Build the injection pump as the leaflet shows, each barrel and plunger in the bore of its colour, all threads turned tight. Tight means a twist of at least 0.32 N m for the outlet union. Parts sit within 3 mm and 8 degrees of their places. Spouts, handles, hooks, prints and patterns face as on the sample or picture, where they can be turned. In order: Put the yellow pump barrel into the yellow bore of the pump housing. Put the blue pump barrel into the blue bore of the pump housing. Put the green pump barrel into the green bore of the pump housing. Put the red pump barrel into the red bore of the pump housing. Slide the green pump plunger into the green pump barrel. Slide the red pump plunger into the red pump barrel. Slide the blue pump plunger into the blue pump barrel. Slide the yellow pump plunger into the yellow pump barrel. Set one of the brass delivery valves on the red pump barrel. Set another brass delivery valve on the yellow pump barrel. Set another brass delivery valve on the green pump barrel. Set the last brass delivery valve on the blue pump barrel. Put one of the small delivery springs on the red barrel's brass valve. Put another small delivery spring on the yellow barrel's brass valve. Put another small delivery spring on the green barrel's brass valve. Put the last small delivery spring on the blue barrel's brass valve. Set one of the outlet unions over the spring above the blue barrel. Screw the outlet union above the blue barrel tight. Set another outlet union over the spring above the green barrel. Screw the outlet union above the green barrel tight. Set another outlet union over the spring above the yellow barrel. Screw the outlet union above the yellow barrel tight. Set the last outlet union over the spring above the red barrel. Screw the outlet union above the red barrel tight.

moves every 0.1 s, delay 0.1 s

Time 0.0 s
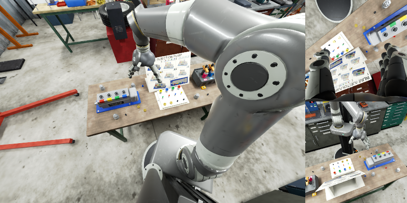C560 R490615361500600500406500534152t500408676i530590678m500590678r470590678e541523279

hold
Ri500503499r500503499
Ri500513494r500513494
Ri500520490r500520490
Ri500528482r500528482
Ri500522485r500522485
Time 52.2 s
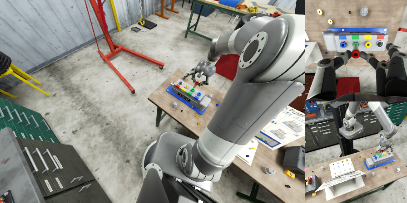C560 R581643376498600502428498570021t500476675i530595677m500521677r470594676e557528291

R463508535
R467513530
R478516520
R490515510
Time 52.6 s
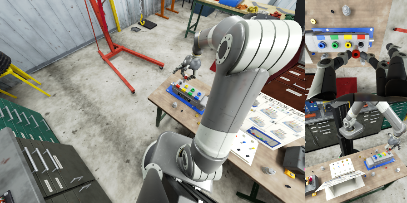C560 R564646391498600501428498570021t500476675i530595677m500521677r470594676e552534302

R497510503
hold
hold
hold
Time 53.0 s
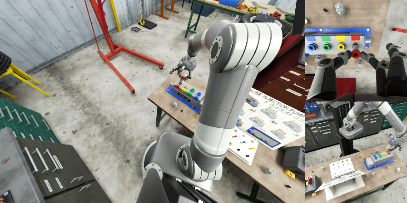C560 R561651394498600502428497569021t500476675i530595677m500521677r470594676e551536306

hold
R500500500
hold
hold
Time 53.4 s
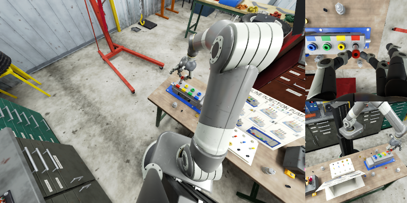C560 R561651394498600502428497569021t500476675i530595677m500521677r470594676e551536306

hold
R500503501
R500507501
R500510501
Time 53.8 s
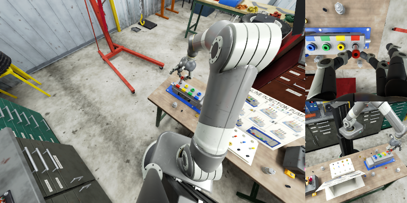C560 R561652394498600502428497569021t500476675i530595677m500521677r470594676e551536306

R500510500
R500509500
R500510500
R500515500
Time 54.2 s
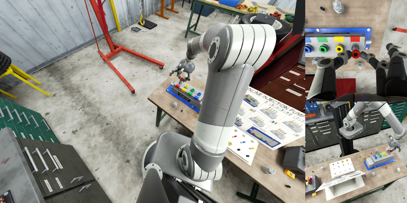C560 R561657394498600502428497569021t500476675i530595677m500521677r470594676e551538308

R500520499
R500517499
R500510500
R500504500
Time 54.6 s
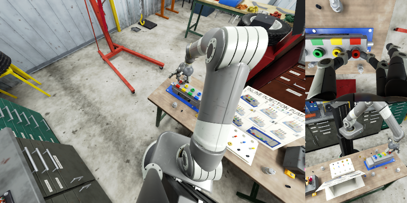C560 R561665394498600502428497569021t500476675i530595677m500520677r470594676e552540311

hold
hold
hold
hold
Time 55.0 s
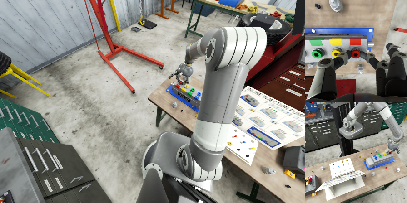C560 R561665394498600502428497569021t500476675i530595677m500520677r470594676e552540312

R500500500t500507498m500488496
Rt500503499m500496499
Rt500499500m500501500
Rt500498500m500502500
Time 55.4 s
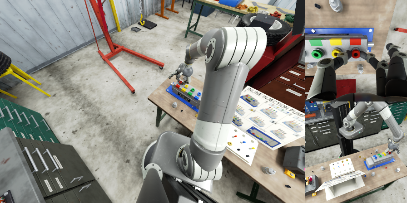C560 R561665394498600502428497569022t500475675i530595677m500521677r470594676e552540312

Rt500497500m500503500
Rt500497500
Rt500497500m500502500
Ri500509496m500503500r500509496
Ri500517491m500503500r500517491
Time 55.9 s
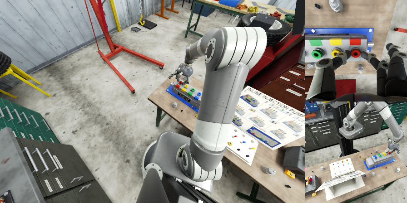C560 R561665394498600502428497569029t500472675i530595677m500524678r470594676e552540312

Rt500499500i500517490r500517491
Ri500514491r500516490
Ri500511491m500501500r500514489
Rt500499500i500511491r500511491
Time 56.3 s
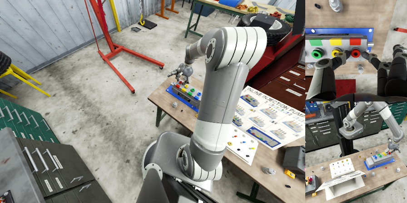C560 R561665394498600502428497569033t500471675i530612667m500527678r470612667e552540312

Ri500505495r500508493
Rr500505496
R500499500i500505496
R500494500
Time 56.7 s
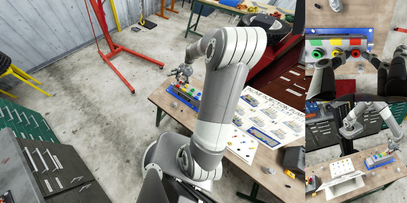C560 R561665394498600502428497569034t500470675i530617664m500528678r470623658e552540312

R502489498t500503500i500508493m500497500
R509485491500499500500t500504500i500505495m500496500
R518483483500498500500
R525485476500497501500t500504500m500496500
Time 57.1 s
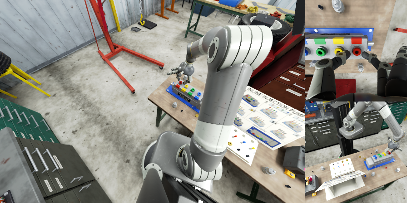C560 R563661393498600502428497569031t500472675i530622659m500526678r470625657e552538309

R528490470500497501500t500502499i500503497m500497499r500499501
R531495465500497500500t500502500m500498500r500500499
R533498461500497500500t500503500m500495499r500499501
R533499458500497501500t500501501i500505496m500500501r500501499
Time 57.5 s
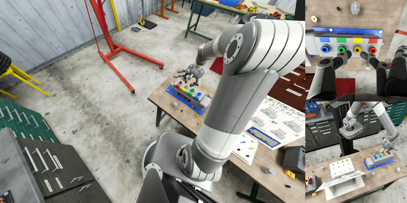C560 R575656380497600503424496565024t500475675i530620661m500522677r470624658e557532299

R533500458t500502500i500504496m500496499r500499501
R533502459499498500500t500500501i500503497m500502501r500500499
R533503459499498500500i500505496r500500499
R533503459500499500500t500499500i500503497
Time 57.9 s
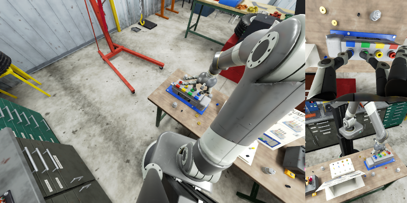C560 R590657362496600503422495562020t500477676i530620661m500520677r470623658e562527288

R533502458500499500500
R532503458499498500500i500505496r500500501
R532504459i500505496
R533504459500499500500r500500501
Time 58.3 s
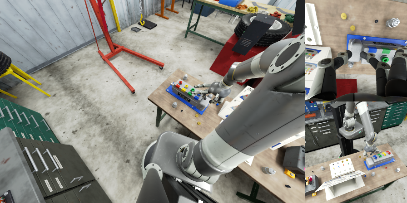C560 R604658343496600504420494560022t500476676i530620661m500522678r470625656e565524280

R533505458500498500500
R532507458
R532508459500498500500
R531510459500498500500
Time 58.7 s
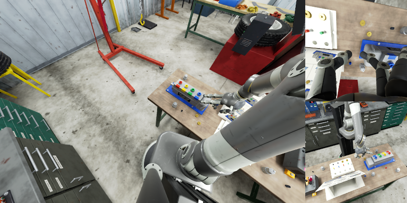C560 R619660325495600504419494558022t500476676i530624657m500522678r470625657e569523274

R531512460499498500500e515504502
R531517461499497500500
R529521464500497500500
R524525470500498500500
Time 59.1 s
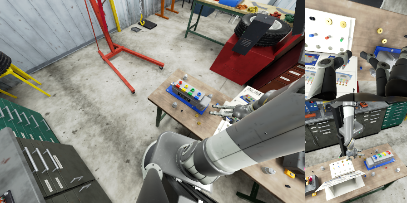C560 R633666307494600504417493555022t500476676i530625657m500522678r470624657e577525274

R517528477
R509523488
R503515496
R500507499
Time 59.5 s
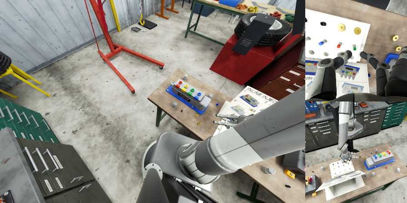C560 R641677297493600504416493553022t500476676i530625657m500522678r470624657e587530276

hold
hold
hold
hold
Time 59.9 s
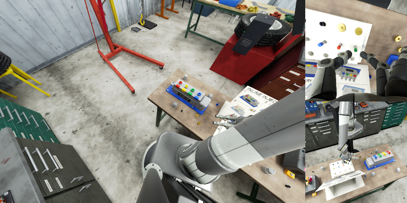C560 R641679297494600503416493553022t500476676i530625657m500522678r470624657e589531277

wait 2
R500503501
R500508501
R500514501
R500517501t500504500m500497500
R500514500t500502500i500499500m500497499
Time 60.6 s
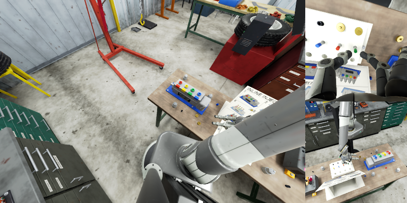C560 R641683297494600503416493553022t500476676i530625657m500522678r470624657e591532278

R500509500t500505498i500497503m500492497r500497502
R500504500t500501500i500500499m500499500r500500499
Rt500503499i500499501m500495499r500499500
Rt500500501i500501499m500502502r500505496
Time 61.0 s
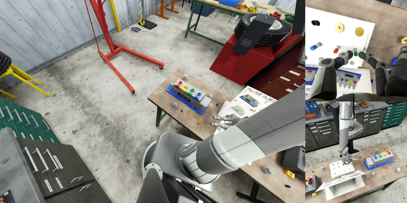C560 R641687297494600503416493553014t500479675i530624658m500516676r470620661e594535280

Rt500501500i500502498m500498500r500505496
Rt500501501i500504496m500500501r500506495
Rt500503501m500496501
Rt500504501i500504496
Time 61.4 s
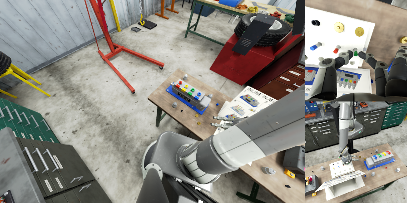C560 R641687297494600503416493553013t500480675i530621661m500516677r470623659e594535280

Rt500504500m500495500
Rt500502500m500499500
Rt500503498i500504496m500493497r500499500
Rt500507497i500500499m500488495r500496503
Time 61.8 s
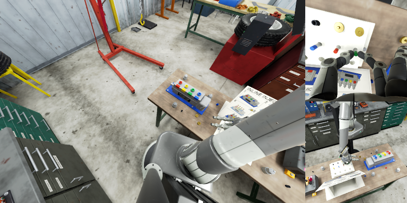C560 R641687297494600504416493553008t500482676i530620661m500514679r470624658e594534280

Rt500510496i500496503m500484493r500492507
Ri500494505r500492506
Ri500495504r500494505
Ri500497502r500495504
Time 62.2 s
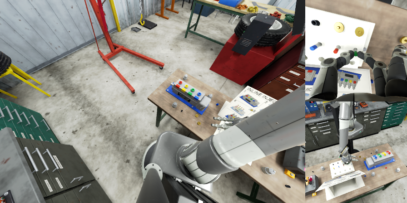C560 R641687297494600503416493553006t500483676i530613667m500512678r470615665e594535280

Ri500497502r500493504
R499499500r500496503
R499494500i500497502
R499488500
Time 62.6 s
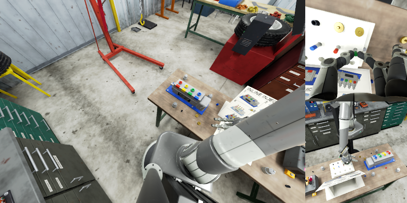C560 R641687297494600503416493553006t500483676i530609669m500512678r470605672e594534280

R497478504
R493470511
R486467521
R479467529
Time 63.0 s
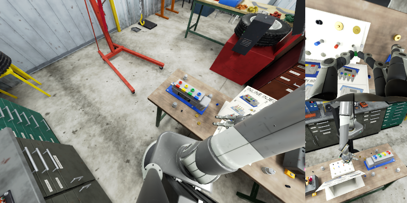C560 R639678300494600504416493553006t500483676i530607671m500512678r470608671e587530277

R476469534
R475472536
R474475537
R473476538
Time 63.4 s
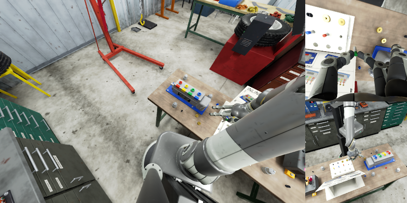C560 R629664314495600504416494553006t500483676i530607671m500512678r470608671e574525275

R473477538
R473478538
R472480539
R472482539
